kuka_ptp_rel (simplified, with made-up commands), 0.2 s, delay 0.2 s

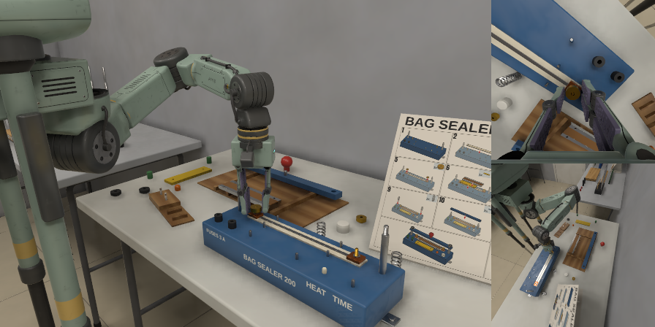R joints -27 108 81 131 -109 -85 -141, 485 -234 94, 0 0 -100, -58 81 0, 29. Torso joints 605. Base. Camera -53 -796 462, 64 70 -33, 73 -68 -4

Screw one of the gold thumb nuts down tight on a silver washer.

PTP_REL {A1 0.08, A2 0.08, A3 -0.01, A4 -0.04, A5 0.00, A6 -0.10, A7 -0.69}
